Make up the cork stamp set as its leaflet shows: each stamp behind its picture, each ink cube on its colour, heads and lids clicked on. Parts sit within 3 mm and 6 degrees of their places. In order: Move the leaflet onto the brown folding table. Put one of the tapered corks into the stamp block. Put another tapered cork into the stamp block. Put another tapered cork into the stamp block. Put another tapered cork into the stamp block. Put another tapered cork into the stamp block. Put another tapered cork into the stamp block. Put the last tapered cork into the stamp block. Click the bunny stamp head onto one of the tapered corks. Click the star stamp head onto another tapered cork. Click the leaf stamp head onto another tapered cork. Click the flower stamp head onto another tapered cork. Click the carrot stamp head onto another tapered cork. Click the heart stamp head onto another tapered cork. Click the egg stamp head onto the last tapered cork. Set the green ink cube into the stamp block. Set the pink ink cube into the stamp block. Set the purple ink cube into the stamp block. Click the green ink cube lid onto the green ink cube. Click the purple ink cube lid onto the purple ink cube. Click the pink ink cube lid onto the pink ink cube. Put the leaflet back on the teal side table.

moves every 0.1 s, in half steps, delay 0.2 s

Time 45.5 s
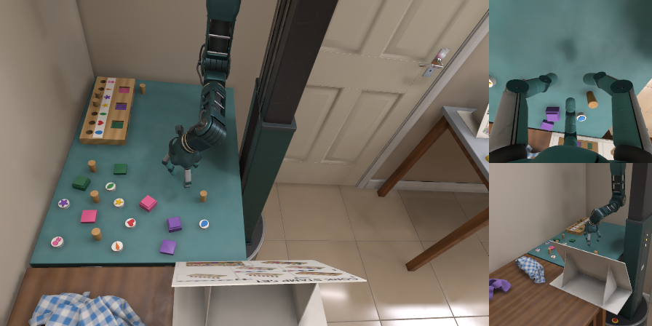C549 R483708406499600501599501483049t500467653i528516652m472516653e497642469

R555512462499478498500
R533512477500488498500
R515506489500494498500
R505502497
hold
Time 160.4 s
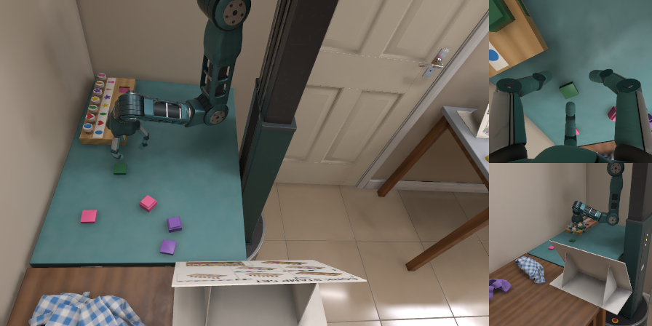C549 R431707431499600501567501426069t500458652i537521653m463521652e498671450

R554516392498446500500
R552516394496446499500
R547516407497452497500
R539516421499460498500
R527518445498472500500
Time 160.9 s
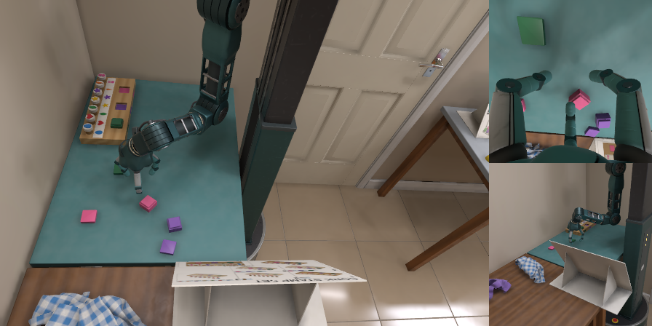C549 R448711400499600501597501474069t500457652i537521653m463521652e497671450

R515516467498484500500
R508510485
R501502494498498500500
hold
R500500500
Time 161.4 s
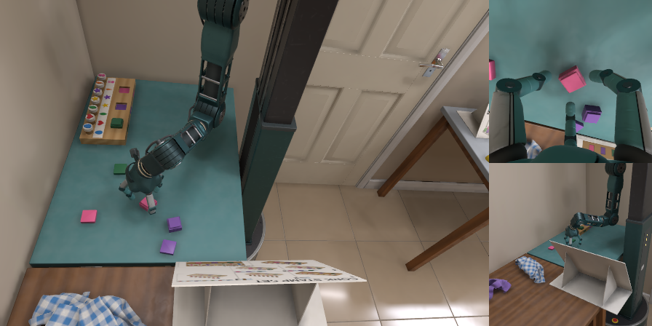C549 R455715387500600501600500497069t500457652i537521653m463521652e496671446

R500502500t500502501i497498500m502499501
R500514502t500508501i492496500m507496501
R501524504t500512500i489494500m510494500
R501524502t500513500i489494500m511494500
R501520502t500506500i496498500m505497500
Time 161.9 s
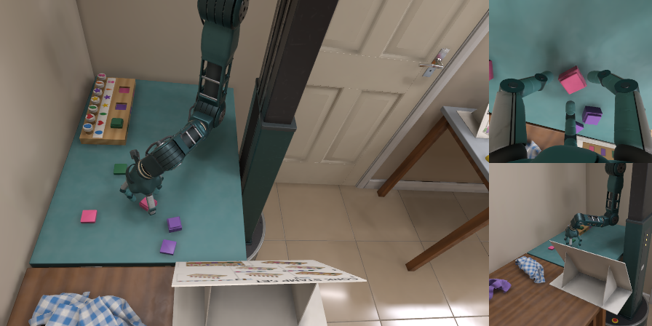C549 R455717387500600500600500497060t500462653i533519653m466519653e496671447

R500512500498500500500t500505499i494497498m506496498
R500506500t500509496i489494495m512493495
Rt500514494i484491492m518490492
R500500502i485491494
R495492513500502500500i486492494
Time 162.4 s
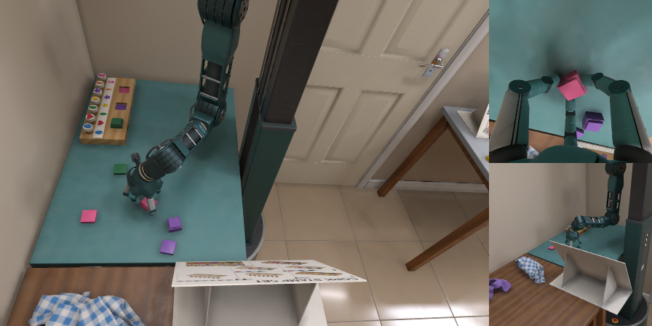C549 R455720387500600499600500497042t500471652i524514652m473515652e497671448

R489484528500506500500i487492495
R480480555500512500500
R471480581500518500500
R463480602502524500500
R461482614502530500500
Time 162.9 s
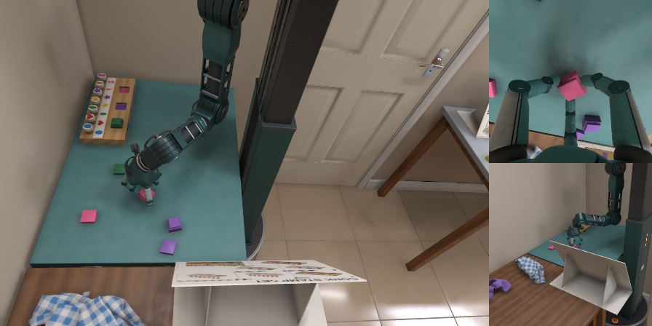C549 R452717396500600499600500490041t500471652i524514651m474515652e498671452

R460482618500534500500
R458482615502538500500
R459482611502538500500
R461484612502536500500
R462484610502536500500
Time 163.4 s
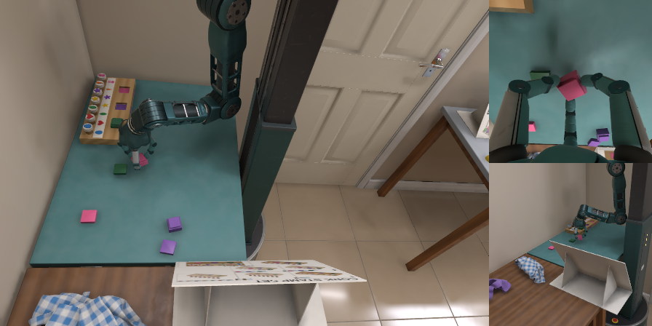C549 R440712427501600499592499460041t500471652i524514651m474515652e507670458

R460484609504534501500
R459484613504532501500
R456484617502530500500
R455486619502526500500
R455488621504522501500
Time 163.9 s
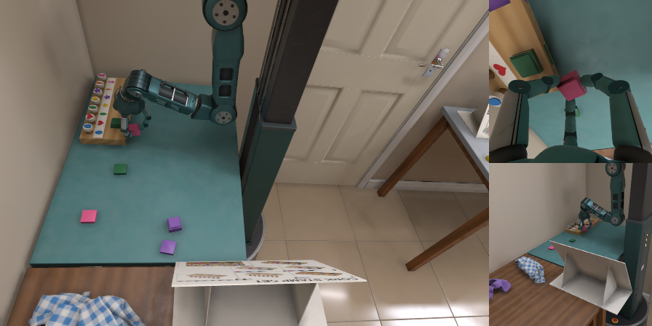C549 R431708454500600499576499436041t500471652i524514651m474515652e506670451

R455496621504518501500
R455506621502514500500
R455510619502510500500
R457510619502508500500i487493495m516489493
R460510607502506500500m516489493
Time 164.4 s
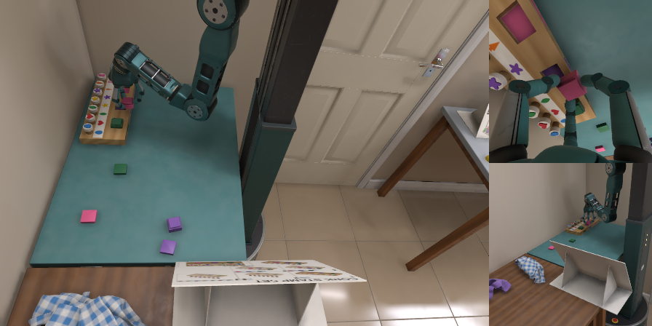C549 R417707490500600499561499421041t500471652i524514651m474515652e488670453

R464510592m516489493
R475508566m516489493
R484508539m516489493
R492506516m516489493
Rm516489493
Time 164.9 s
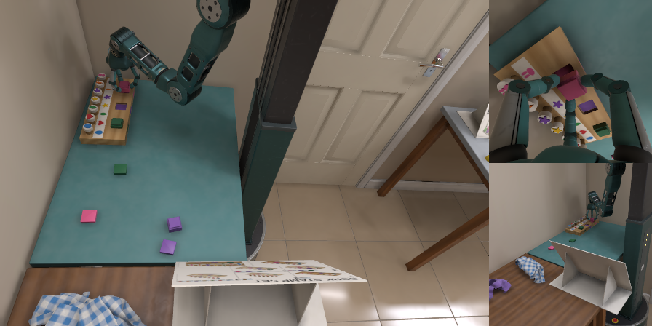C549 R409710514500600499559499419041t500471652i524514651m474515652e474666465

R498500500502500500500m516489493
Rm516489493
Rm516489493
R498504500m516489493
R498510500500498500500m516489492
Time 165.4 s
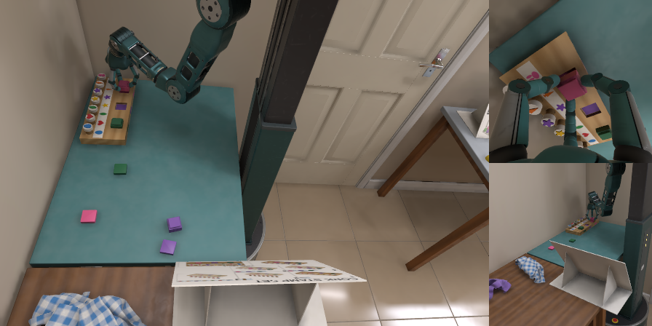C549 R408710515500600500559500419041t500471652i524514651m474515652e473666466

R498512501m516488492
R500514502m516488493
R500512500m515489493
R500512498i488493495m516488493
R500508500i488494496m515488493
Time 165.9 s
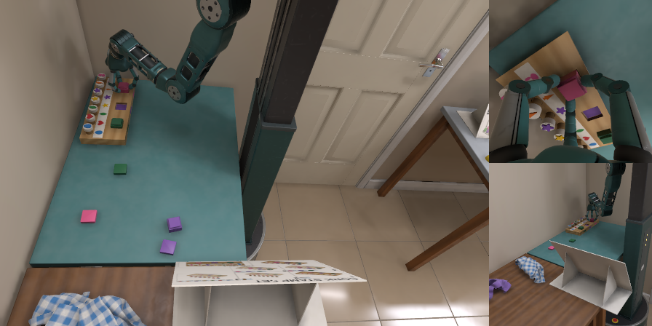C549 R407713515500600500559500420041t500472652i524514651m474515652e473666466

R500506500m515488493
Rm515488493
Rm515488493
Rm515488493
Rm515488493
Rt500509497i491495497m511491496
Rt500503499i497498499m504497499
R500504500t500499500i501500500m499500500
R500502500t500499500i501501500m499501500
Rt500498500i502501500m498501500
R500498500t500498500i502501500m498501500
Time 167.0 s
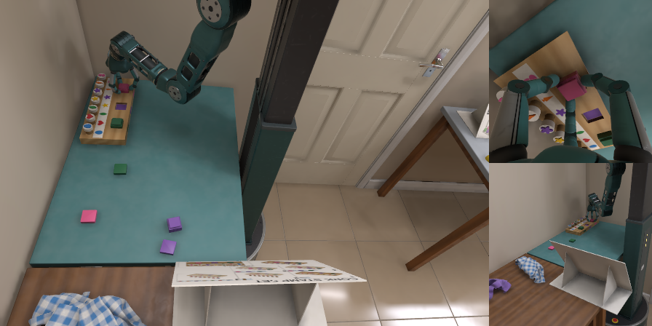C549 R407714515500600500559500420044t500470652i524514652m473516652e473666466

R500492498t500494500i507504500m495503500
R502476490t500489500i511506500m490506500
R506462475m492504500
R514466446500498500500m496502500
R523478419500494500500
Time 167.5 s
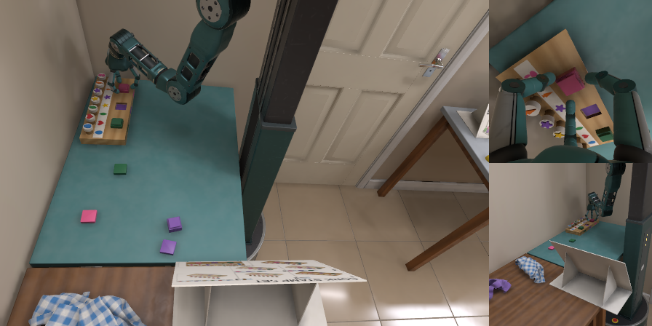C549 R408711514500600500559500420061t500461652i533519652m465520652e473666466

R531490396500492498500i501501501m500500501
R536498385500490500500
R539502380498488500500
R541502380498486500500
R543502381498482500500
